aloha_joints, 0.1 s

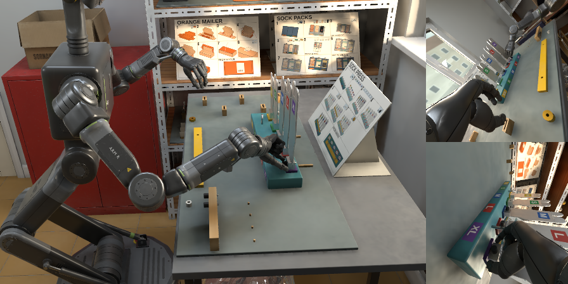R joints 44 36 -29 86 69 -52 -86, 641 -219 75, 75 -5 -66, 7 100 1, 26, tips 15 16 124, 15 73 125, 6 42 69, -9 39 62, -21 38 57. L joints 3 50 23 120 92 -71 -41, 413 310 154, 38 -23 -90, -50 76 -41, 27, tips 15 -26 125, 24 -68 125, 6 -68 126, -10 -40 66, -21 -39 60. Torso joints 255. Base. Camera 332 -1366 807, 6 87 -48, 99 -9 -4
[0.048, 0.869, 0.404, 2.102, 1.604, -1.233, -0.720, 0.28, 0.015, -0.026, 0.125, 0.024, -0.068, 0.125, 0.006, -0.068, 0.126, -0.010, -0.040, 0.066, -0.021, -0.039, 0.060, 0.776, 0.633, -0.514, 1.497, 1.210, -0.908, -1.498, 0.28, 0.015, 0.016, 0.124, 0.015, 0.073, 0.125, 0.006, 0.042, 0.069, -0.009, 0.039, 0.062, -0.021, 0.038, 0.057, 0.255, 0.000, 0.000, 0.000]

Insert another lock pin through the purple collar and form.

[0.046, 0.869, 0.405, 2.102, 1.605, -1.234, -0.721, 0.28, 0.015, -0.025, 0.125, 0.024, -0.068, 0.125, 0.006, -0.068, 0.126, -0.010, -0.040, 0.066, -0.021, -0.039, 0.059, 0.726, 0.679, -0.500, 1.611, 1.189, -0.915, -1.424, 0.33, 0.015, 0.018, 0.124, 0.014, 0.084, 0.124, 0.006, 0.043, 0.073, -0.009, 0.039, 0.063, -0.021, 0.039, 0.059, 0.255, 0.000, 0.000, 0.000]
